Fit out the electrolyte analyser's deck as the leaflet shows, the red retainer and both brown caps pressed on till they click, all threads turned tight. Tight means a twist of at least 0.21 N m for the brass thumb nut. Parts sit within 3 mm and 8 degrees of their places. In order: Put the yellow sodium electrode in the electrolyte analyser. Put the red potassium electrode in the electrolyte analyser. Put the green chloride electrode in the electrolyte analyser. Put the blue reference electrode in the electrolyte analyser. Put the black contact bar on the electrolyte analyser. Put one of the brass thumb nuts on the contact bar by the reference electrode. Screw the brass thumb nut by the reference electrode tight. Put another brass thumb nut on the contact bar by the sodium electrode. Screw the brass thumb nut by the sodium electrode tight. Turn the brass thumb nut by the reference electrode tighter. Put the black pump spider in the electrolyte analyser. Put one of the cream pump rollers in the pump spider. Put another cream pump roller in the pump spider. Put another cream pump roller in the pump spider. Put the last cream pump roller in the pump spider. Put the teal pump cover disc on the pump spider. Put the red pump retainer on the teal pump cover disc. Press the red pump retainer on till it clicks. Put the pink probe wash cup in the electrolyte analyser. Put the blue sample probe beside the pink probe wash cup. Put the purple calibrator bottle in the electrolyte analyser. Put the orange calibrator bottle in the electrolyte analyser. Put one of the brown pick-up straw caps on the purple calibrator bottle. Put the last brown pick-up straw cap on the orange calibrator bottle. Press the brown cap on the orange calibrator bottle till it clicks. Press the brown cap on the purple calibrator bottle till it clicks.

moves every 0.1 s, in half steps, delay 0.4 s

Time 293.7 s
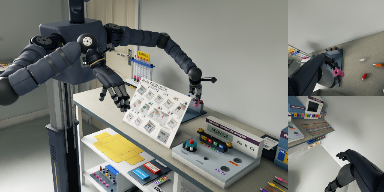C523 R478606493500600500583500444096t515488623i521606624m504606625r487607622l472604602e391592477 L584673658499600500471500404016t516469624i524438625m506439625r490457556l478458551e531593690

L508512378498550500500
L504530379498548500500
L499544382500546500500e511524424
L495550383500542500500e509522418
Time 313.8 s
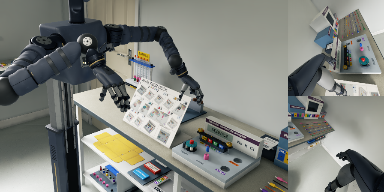C523 R478606493500600500583500444096t515488623i521606624m504606625r487607622l472604602e391592477 L566654614497600499407497536093t515509624i522398626m504405626r490460566l479461560e526585700

hold
hold
hold
hold
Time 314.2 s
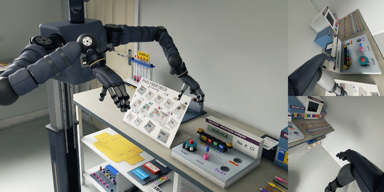C523 R478606493500600500583500444096t515488623i521606624m504606625r487607622l472604602e391592477 L566654614497600499407497536096t515512623i523395624m506394625r490460566l479461560e526585700

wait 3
Le498510501
Le495520503
Le493528504
Le493526504
Le493526502
Le494526500
Le491530502
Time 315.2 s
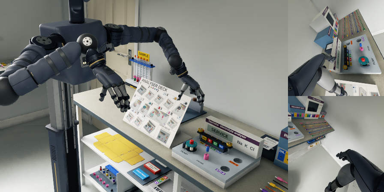C523 R478606493500600500583500444096t515488623i521606624m504606625r487607622l472604602e391592477 L566654614497600500407497536096t515512623i524394624m506394625r490460566l479461560e526587700

Le491530502
Le489534501
Le490536499
Le488538499
